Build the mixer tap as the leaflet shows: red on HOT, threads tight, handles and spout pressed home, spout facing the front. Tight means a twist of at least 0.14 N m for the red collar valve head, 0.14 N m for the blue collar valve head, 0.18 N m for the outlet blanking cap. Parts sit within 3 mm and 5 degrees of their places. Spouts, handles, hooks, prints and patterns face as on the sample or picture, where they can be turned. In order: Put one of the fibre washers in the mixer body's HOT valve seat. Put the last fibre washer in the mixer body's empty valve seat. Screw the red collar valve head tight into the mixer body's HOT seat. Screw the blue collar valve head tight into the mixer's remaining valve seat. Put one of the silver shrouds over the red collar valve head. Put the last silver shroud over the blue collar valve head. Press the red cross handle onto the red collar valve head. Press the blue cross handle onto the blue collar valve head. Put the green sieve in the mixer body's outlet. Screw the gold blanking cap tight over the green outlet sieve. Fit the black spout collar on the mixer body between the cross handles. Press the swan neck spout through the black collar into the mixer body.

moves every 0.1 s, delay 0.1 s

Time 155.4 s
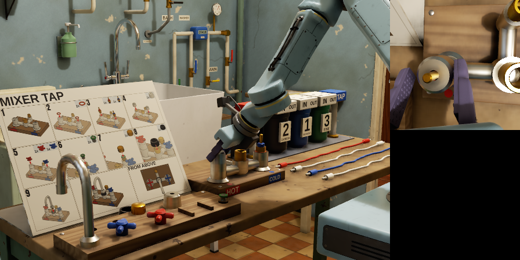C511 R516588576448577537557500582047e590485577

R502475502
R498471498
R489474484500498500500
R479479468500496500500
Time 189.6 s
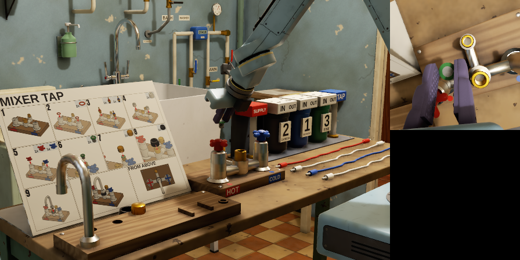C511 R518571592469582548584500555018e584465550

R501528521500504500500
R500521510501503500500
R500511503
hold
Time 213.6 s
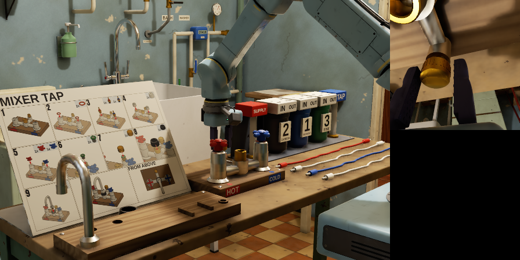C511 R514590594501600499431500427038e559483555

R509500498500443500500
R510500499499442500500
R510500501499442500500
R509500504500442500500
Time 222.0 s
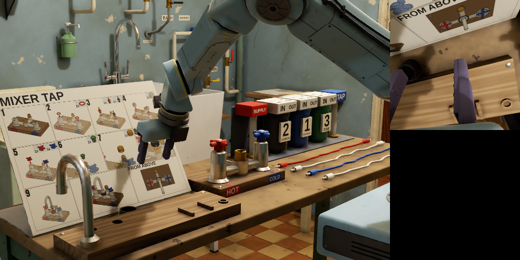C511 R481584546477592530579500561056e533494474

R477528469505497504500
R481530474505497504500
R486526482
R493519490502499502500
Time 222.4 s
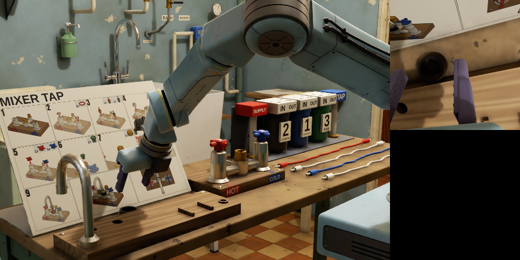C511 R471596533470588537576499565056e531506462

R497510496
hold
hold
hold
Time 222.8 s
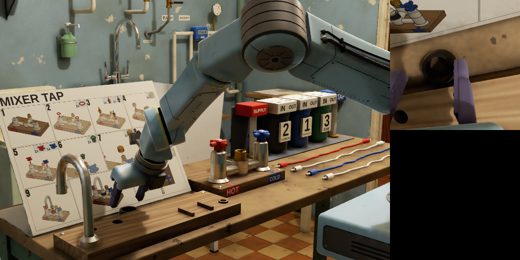C511 R469601530468587538576499565056e529510460

hold
R501504500
R501509500
R500513500500499500500
R499514499
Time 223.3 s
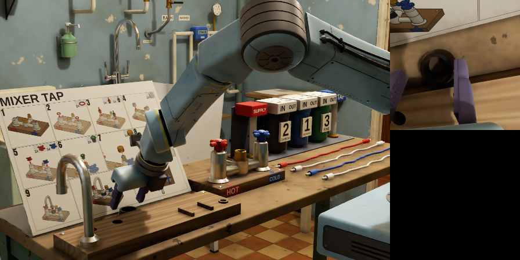C511 R469602530468587538576500565056e529511461

R499512499
R499509498
R499505499
hold
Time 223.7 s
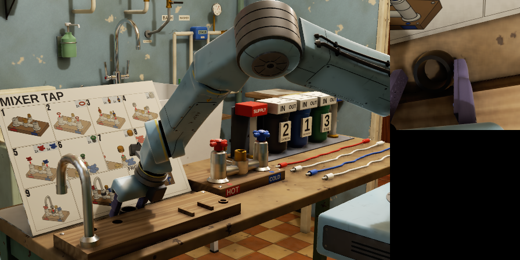C511 R468608529468587538575499566056e527513462

hold
hold
R500500500500500500483
hold
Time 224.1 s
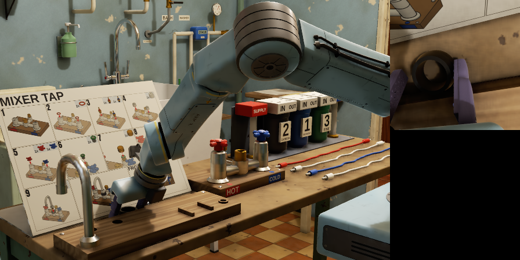C511 R468609529468587538575500566055e527514462

hold
hold
hold
R500500500500500500493
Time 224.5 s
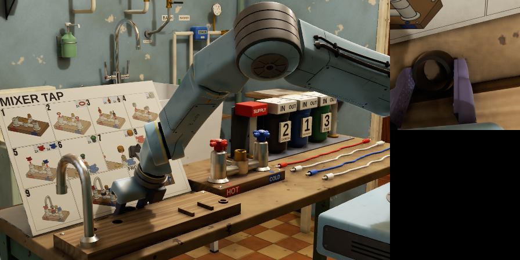C511 R468609529468587538575500566044e527514462

R500500500500500500504
hold
hold
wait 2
R500492500
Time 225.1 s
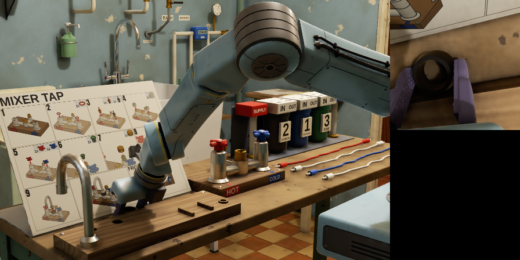C511 R468609529468587538575500566044e527514462

R501482501
R503471503
R506464506500499500500
R513460513
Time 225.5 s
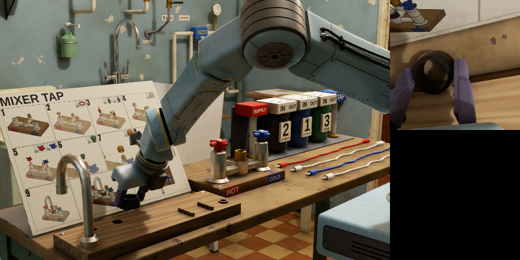C511 R469600530467587537575500566044e529509461

R521461520500498500500
R526464526500497500500
R529468528500497500500
R531471530500497499500
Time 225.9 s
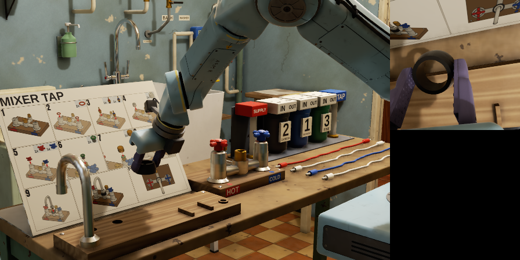C511 R478583539466587536572500569044e536493468

R532473532500497499500
R533476533500497500500
R534479533500497500500
R535482533500497500500
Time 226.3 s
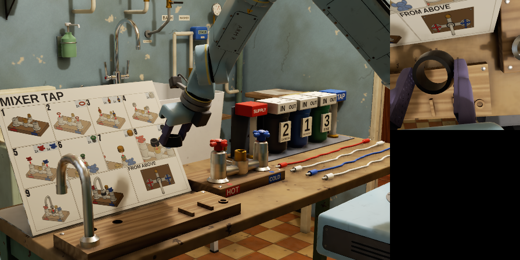C511 R490573551464587535569500572044e545476482

R536484534500497500500
R537487536500497500500
R537492535499497500500
R536498535499497500500
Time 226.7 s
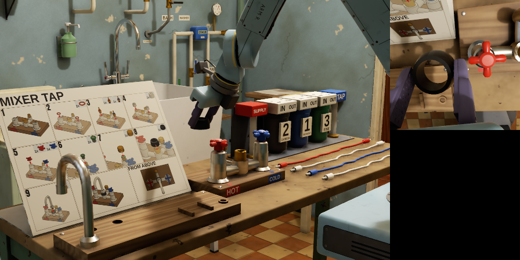C511 R508566568462587533565500576044e556465499

R537503536500497500500
R536512535500497500500
R533521532500497500500
R526530525500497499500
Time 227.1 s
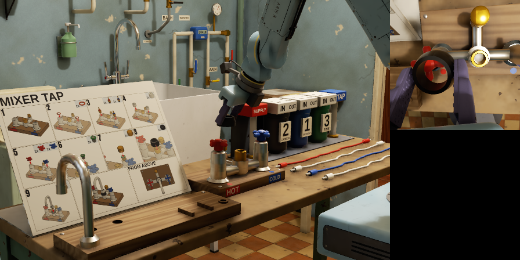C511 R522567581461587531562500578044e562462515

R520535519500497500500
R512531512501498500500
R507522506
R503511502
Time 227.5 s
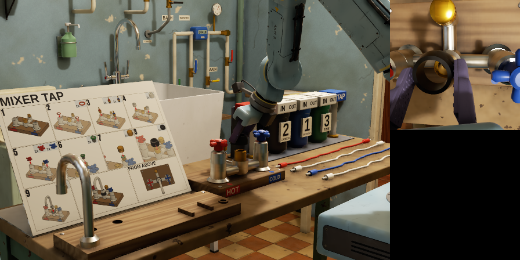C511 R531582590460587530560500580044e554471526

hold
R500500500
hold
hold
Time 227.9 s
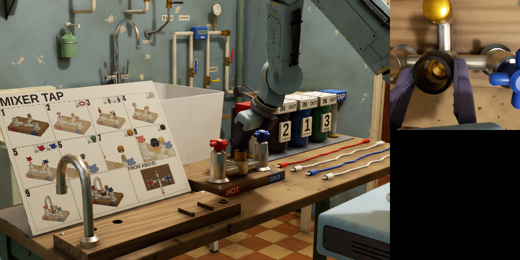C511 R531584590460587530560500580044e552473528

R500505500499499500500
R501509500
R501513500
R500514499
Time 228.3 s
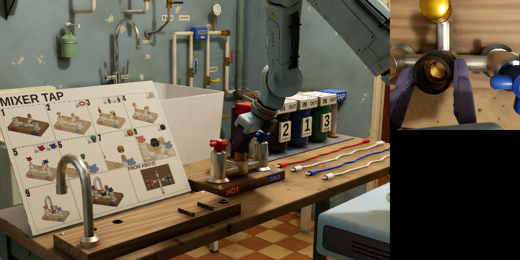C511 R531586590460587529559501581044e551474529

R500513500
R500510500
R500505500
hold
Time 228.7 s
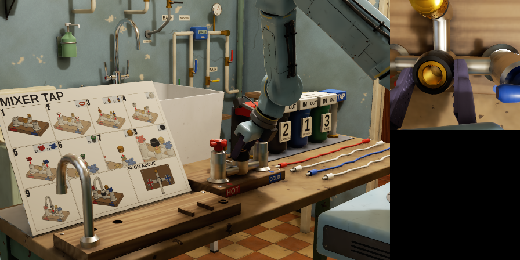C511 R531591590460587529559500581044e547479530

hold
R500500500500500500510
R500500500500500500506
hold
hold
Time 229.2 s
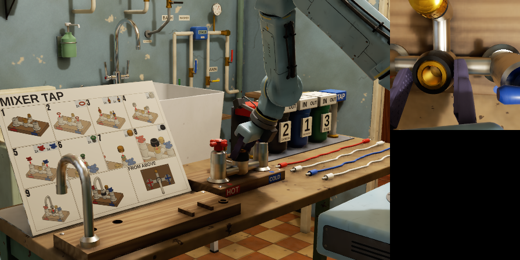C511 R531591590460587529559500581052e546479530

hold
hold
R501491501
R501483501500498499500
R498477496498490498500
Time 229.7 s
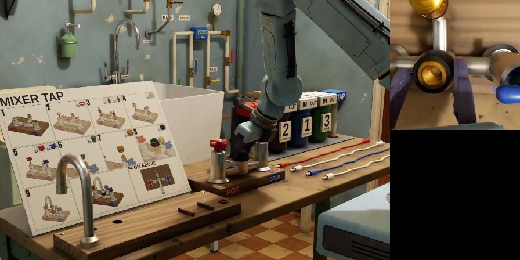C511 R532591590460587529559500581050e547478530

R494476490497482496500
R492475486497477494500
R488478481498474493500e511488488
R486482478498472493500e498495481
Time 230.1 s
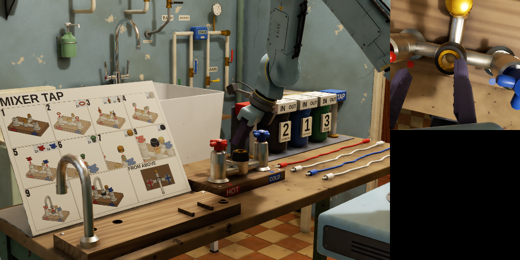C511 R529580587460590516538500592050e558469529

R484483474498467491500e496497481
R484484472499463489500e498497484
R483485471501460489500
R483486471503459489500
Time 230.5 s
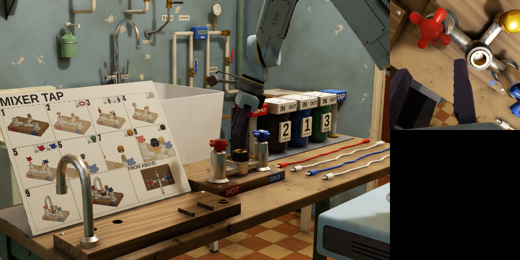C511 R523572576469595497491500600050e558467522

R483487471505457489500
R483489473506457490500
R483490474508457491500
R483490474509456493500
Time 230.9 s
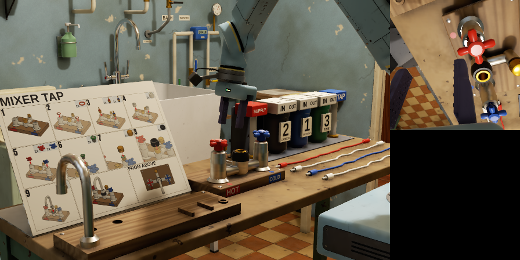C511 R516566564489599490434500575050e557466515

R482490473508454495500
R481491474506453497500
R479491473504451499500
R479492471501450500500
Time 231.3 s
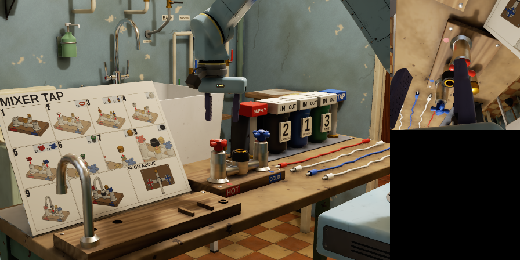C511 R508562553501600498401501515050e558464509

R479492471500449501500
R479492471499449501500
R479493471500450500500e498501498
R479495472500450500500e496502497
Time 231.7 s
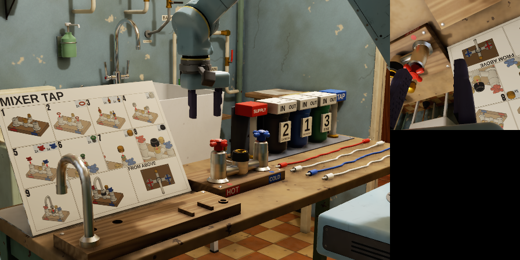C511 R500559542501600500413500451050e560463509

R479495470500448500500
R480495472500450500500
R479495471499449500500
R478496470499449500500
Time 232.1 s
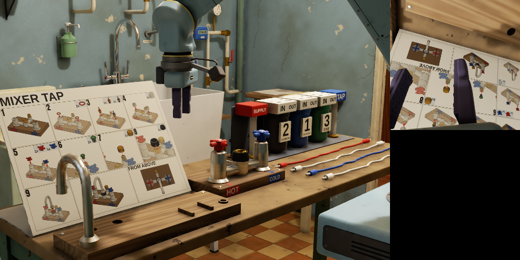C511 R490556527501600500480500402050e558464508

R479497471501451498500
R480498471503452495500
R481499473505454492500
R481500474507454492500
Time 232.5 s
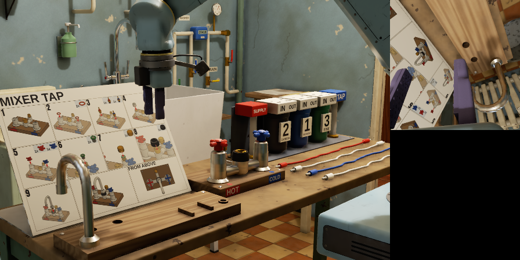C511 R482554516503600502544500410050e552468508

R480501473508455493500
R479502473509457495500
R477503473511457497500
R477504473511458498500
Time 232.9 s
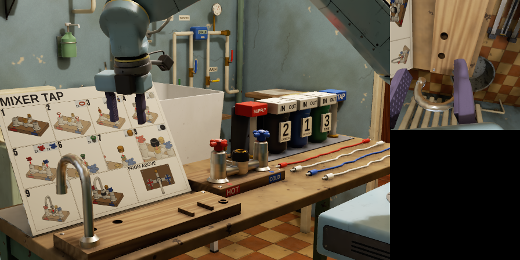C511 R472555503508598519594499466050e544475502

R476507471510459500500
R475511472510460502500
R476514472510461503500
R478519472508465504500
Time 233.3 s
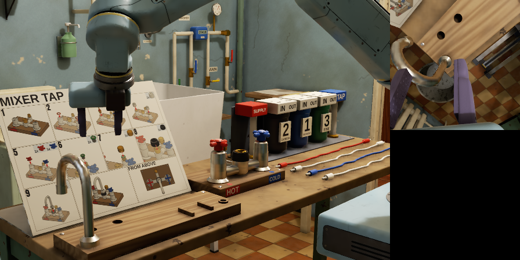C511 R462558491491593534596499528050e540480493

R482520478506472504500
R488518486504480504500
R494512494502488502500
hold
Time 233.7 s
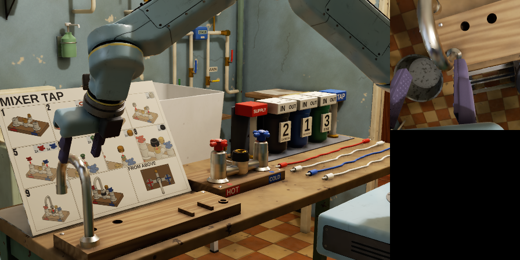C511 R454566481471589535576499565050e537483489

R500501500
hold
R500500500499500501483
R500500500498500499500
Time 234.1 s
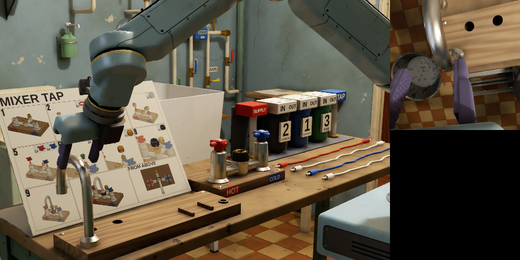C511 R453567481469589534573499569050e537484489

R501501500497501497500
R500502500495501495500
R501504499492500493500
R501505500490500491500
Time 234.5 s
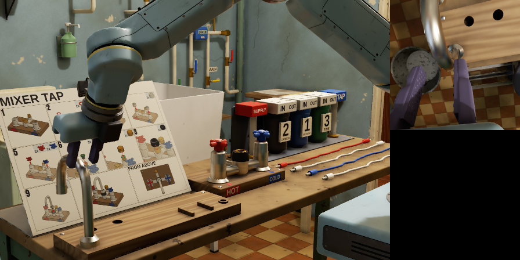C511 R454567481473592529573500568033e536484491

R501506499488500490500
R501506498487500488500
R501507498486500488500
R501508497486500488500
